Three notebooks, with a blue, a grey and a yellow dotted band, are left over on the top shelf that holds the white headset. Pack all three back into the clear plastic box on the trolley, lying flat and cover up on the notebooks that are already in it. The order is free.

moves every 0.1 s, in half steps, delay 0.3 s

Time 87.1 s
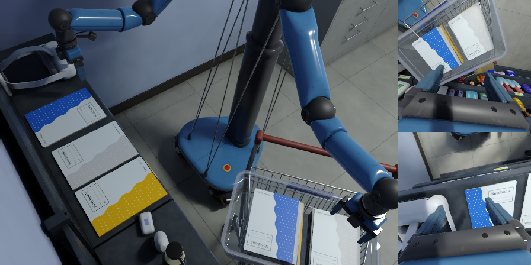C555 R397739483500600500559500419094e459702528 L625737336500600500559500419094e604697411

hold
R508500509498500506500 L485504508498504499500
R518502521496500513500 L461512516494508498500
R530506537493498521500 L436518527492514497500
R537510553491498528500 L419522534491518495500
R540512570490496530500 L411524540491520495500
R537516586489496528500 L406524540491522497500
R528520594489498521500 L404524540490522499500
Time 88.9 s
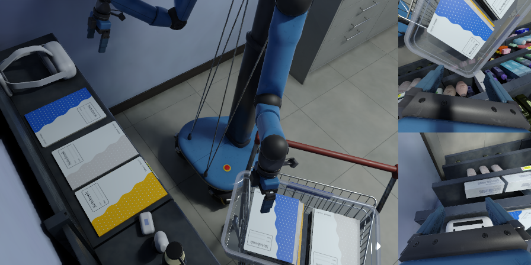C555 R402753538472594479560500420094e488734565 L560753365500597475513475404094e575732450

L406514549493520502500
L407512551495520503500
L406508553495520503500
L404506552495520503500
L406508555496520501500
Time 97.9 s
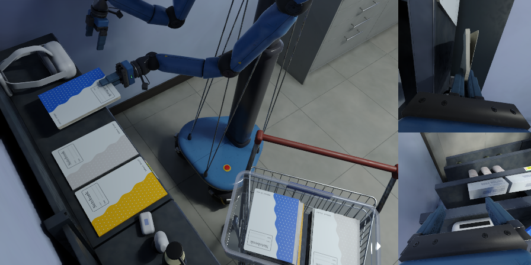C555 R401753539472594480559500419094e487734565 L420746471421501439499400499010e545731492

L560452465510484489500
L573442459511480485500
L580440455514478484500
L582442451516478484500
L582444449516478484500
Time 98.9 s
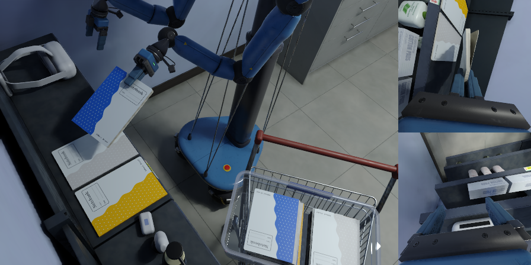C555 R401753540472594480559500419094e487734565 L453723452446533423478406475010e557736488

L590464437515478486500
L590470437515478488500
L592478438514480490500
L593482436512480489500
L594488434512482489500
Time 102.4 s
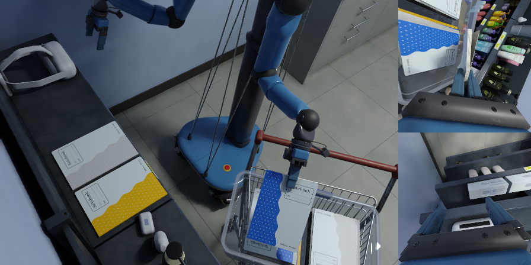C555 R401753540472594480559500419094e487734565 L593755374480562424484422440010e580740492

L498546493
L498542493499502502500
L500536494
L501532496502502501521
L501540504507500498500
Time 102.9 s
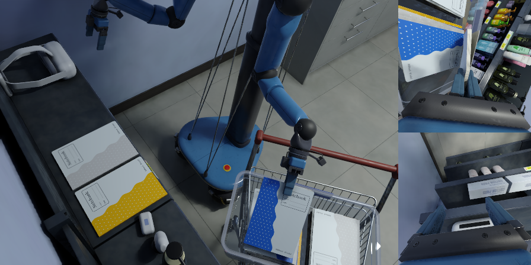C555 R401753539472594480559500419094e487734565 L592766372478563425483422440010e580740492

L503552511514500496540
L503558511518500497540
L504554508518500496540
L501554503518500496536
L499550497518500496537
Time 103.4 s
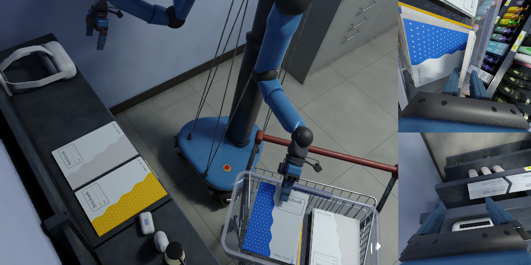C555 R401753540472594480559500419094e487734566 L593780373479569431481428434041e581740490

L499546496521500494500
L501544498525500494509
L500538500530500493500
L501530504533500490500
L501522509533500490500
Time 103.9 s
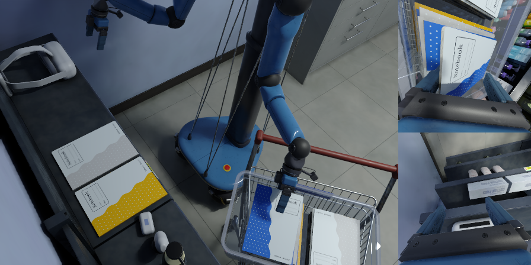C555 R401753540472594480559500419094e487734565 L593793373482580443478441422094e583740485

L504516512532500492500
L504510512528500492500
L503506509523500495500
L502502507513500498500
hold
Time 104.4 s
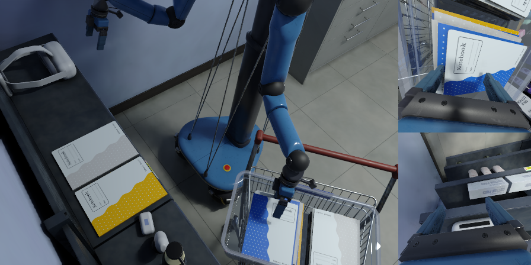C555 R401753539472594480559500419094e487734565 L593800375490595472474470408094e585739471

hold
hold
L494472500
L487444500
L467428504498504499500
L445424507498508499500
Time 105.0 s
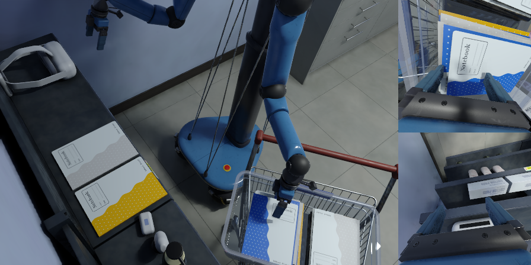C555 R401753540472594480559500419094e487734566 L594800376491597478474476406094e585738468

L425432511497510501500
L410444512497510501500
L401456513497512501500
L396466514497514501500
L395474518497514503500
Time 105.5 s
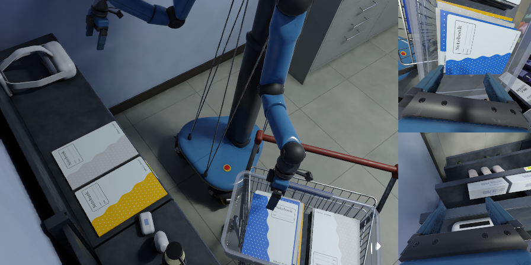C555 R401753540472594480559500419094e487734565 L580781378490596476469474409094e583739471

L394476520497512503500
L393478523497512503500
L393478523497514503500
L394480526497514503500
L396480528497514501500
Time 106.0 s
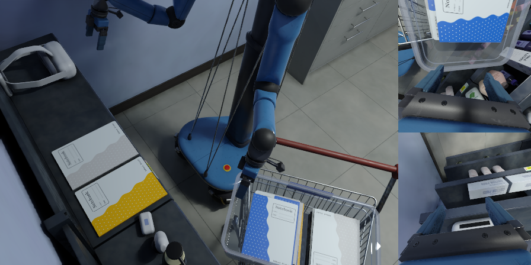C555 R401753539472594480559500419094e487734565 L551772383486596474459471414094e579739472

L396478533497514501500
L398478535497514503500
L398478535499514504500
L399480538499514502500
L401478539499514502500
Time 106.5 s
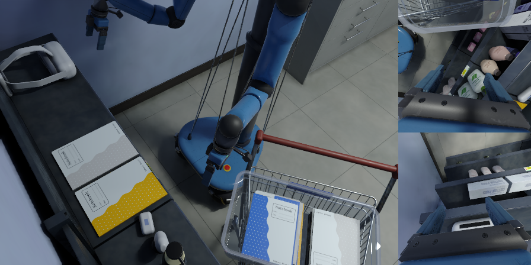C555 R401753539472594480559500419094e487734565 L522766391482595473448468421094e573738470

L400478540497514501500
L400478540497516503500
L400478540499516504500
L401478543499514502500
L401480543499514502500
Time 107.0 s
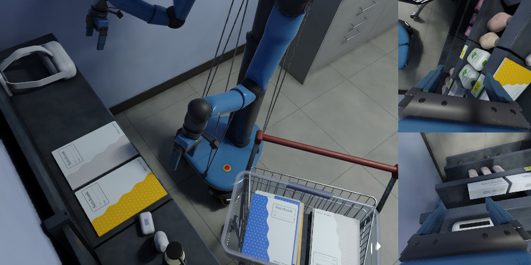C555 R401753540472594480559500419094e487734565 L498761401478594474440466428094e564736467

L401480543499514502500
L401482543499512502500
L401488543497512501500
L406494540497512501500
L422504533499510502500
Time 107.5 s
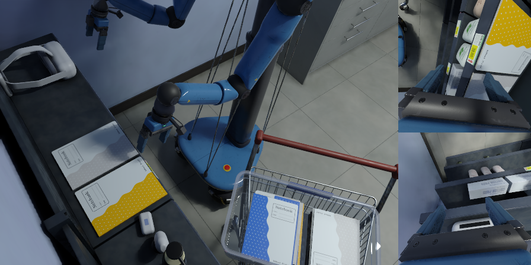C555 R401753540472594480559500419094e487734565 L470756413473593476431464437094e549731465

L444512523499506502500
L471510511
L492504504501502503500
hold
hold
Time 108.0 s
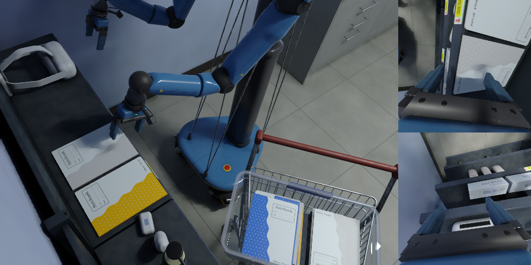C555 R401753540472594480559500419094e487734565 L447756423471593477426463444094e535724466

hold
hold
L498512499
L497528497
L499542497
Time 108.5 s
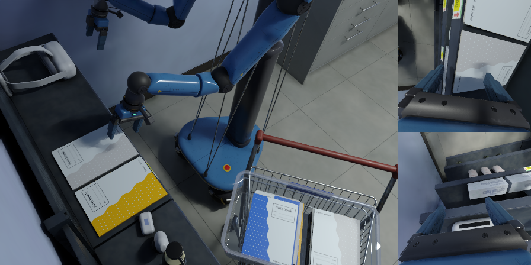C555 R401753539472594480559500419094e487734565 L446756424470593478425463445094e535724466

L499546497
L499542497
L498532499
L506518506
L520508515
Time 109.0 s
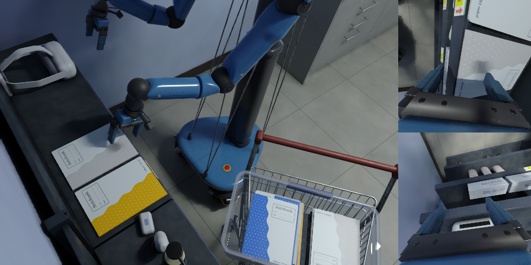C555 R401753540472594480559500419094e487734565 L446764423470593478425463445094e536725466

L530508523
L535508527
L539508528
L541506528
L541506528
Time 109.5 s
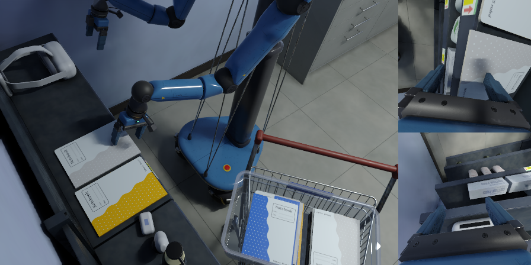C555 R401753540472594480559500419094e487734566 L449768426468592477426461445094e542729469

L535506527501500498496
L519506513491498508500
L503504499482498517492
L494498492478498522500
L491492491477498526489
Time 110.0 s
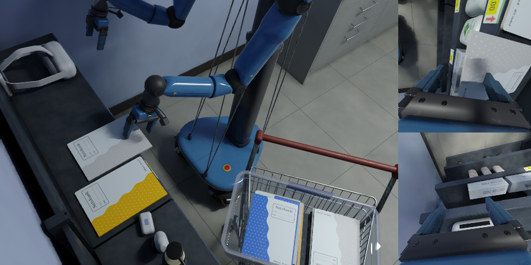C555 R401753540472594480559500419094e487734565 L458768432468592477426460445094e550733473

L492492491476498528500
L492492491476498528494
L492494493476498528500
L494494494476498528493
L494494494476496528500
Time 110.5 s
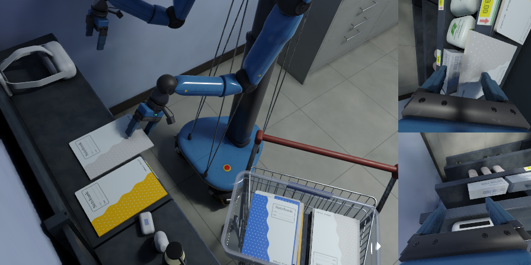C555 R401753540472594480559500419094e487734565 L457768431450576459439435454081e561737478

L494494494476496528491
L496494494476498528500
L497494495475498530490
L499496497477498530500
L498496499478500528490
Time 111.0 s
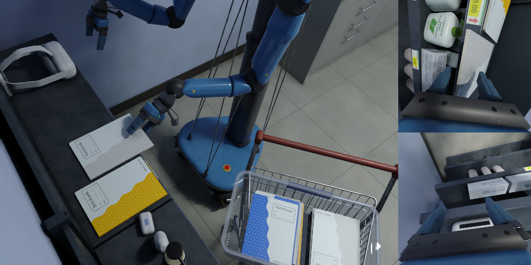C555 R401753540472594480559500419094e487734565 L455766429434547441463412472059e572739482

L500496500478500527500
L500496500481500525493
L500496500484500524500
L498494499485500520500
L500496500490500511500
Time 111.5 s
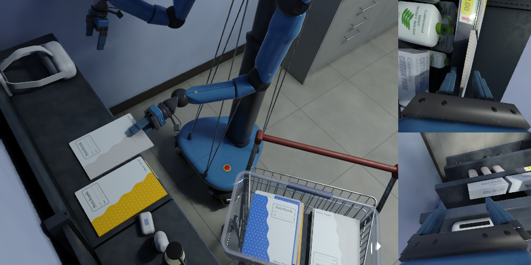C555 R401753540472594480559500419094e487734565 L454765428426518435486402490039e574740483

L500498500496500505500
hold
L500498500500498500468
hold
L500498500500500500500
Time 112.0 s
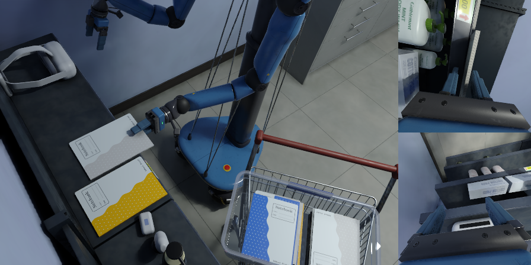C555 R401753540472594480559500419094e487734565 L454765428425500434500400500031e572739483

hold
hold
hold
hold
L502484501
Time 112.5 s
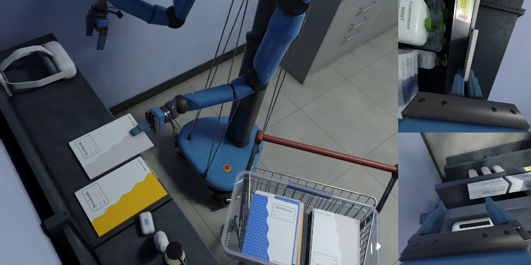C555 R401753540472594480559500419094e487734565 L454764428425500434500400500010e572739483

L502462501
L500440500
L500430500
L500430500
L502440501
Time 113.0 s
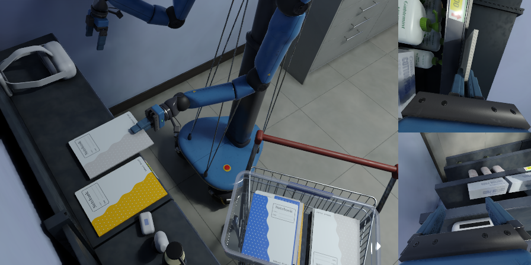C555 R401753539472594480559500419094e487734565 L454758428425501434499400500010e574740483

L502464501
L500486500
hold
hold
L520488498503504499500
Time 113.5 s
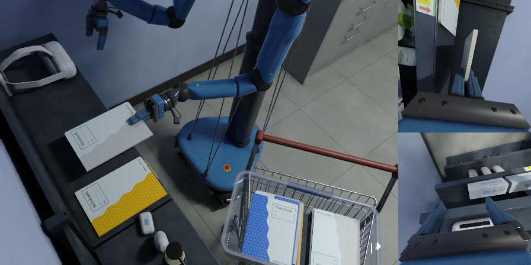C555 R401753540472594480559500419094e487734565 L454746428425501434499400500010e576740484

L538478494506510494500
L547474492507512492500
L549470491506510494500
L551470492506510494500
L551472492507512492500
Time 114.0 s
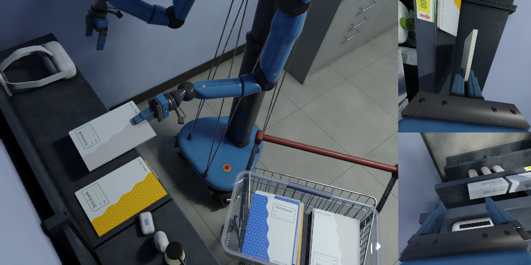C555 R401753539472594480559500419094e487734565 L460743427421507439494400496010e583740485

L552472490507512492500
L559470488509510491500
L566470486511510491500
L577466484512512489500
L589464481515514488500
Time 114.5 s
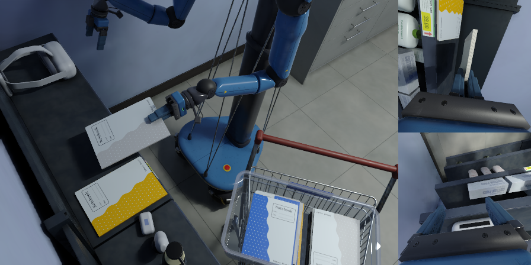C555 R401753539472594480559500419094e487734565 L473736425417518448485402489010e592739489

L594464479516512489500
L594468477515508488500
L596472473514504490500
L599476470514502490500
L600484466514498490500
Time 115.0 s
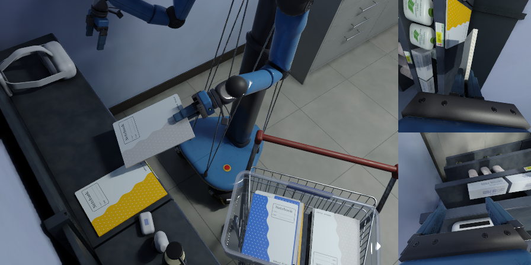C555 R401753540472594480559500419094e487734566 L499726419415536463470407477010e593738499

L599490461513492492500
L601496458511488491500
L602504454509484491500
L599514449505478491500
L598520446503474492500
